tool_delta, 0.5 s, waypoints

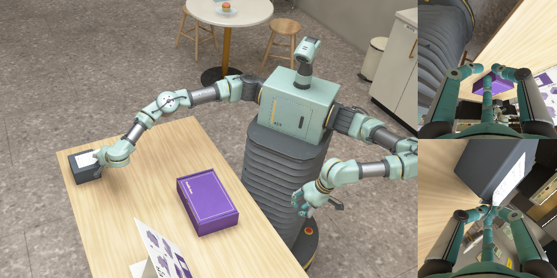R -410 1241 1247, -47 64 60, -41 -77 50, 1, tips 0 -6 147, 5 7 146, -9 6 145. L 375 1140 916, -28 95 15, 1 16 -99, 18, tips 0 17 147, 15 -8 146, -14 -8 147. Base. Camera 2127, 3 67 74, 100 -4 0

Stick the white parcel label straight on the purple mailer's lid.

R482533467500500500499t500510494i494490495m506494496 L500500500500500500501t500500500i500499500m500500500 B500500500
